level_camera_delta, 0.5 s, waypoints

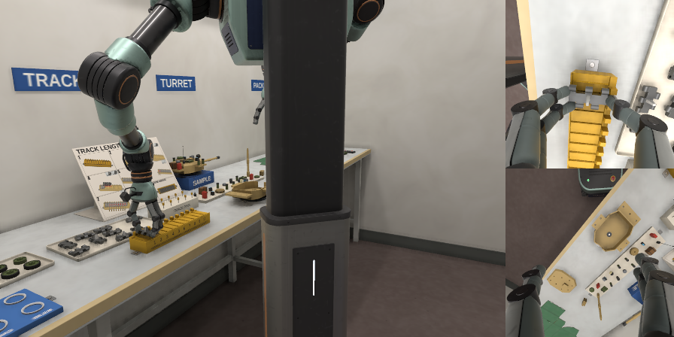R 81 103 1570, 0 100 0, -97 0 -23, 126, tips 0 -75 146, 12 74 147, -12 74 147. L -329 381 1020, 1 100 -3, -88 2 47, 46, tips 0 32 145, 12 -36 147, -12 -28 146. Base. Camera 441, 0 20 98, 100 3 0

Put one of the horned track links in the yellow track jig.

R500500500500500500500 L499504501500500500485t500495499i500508499m500501500 B500500500
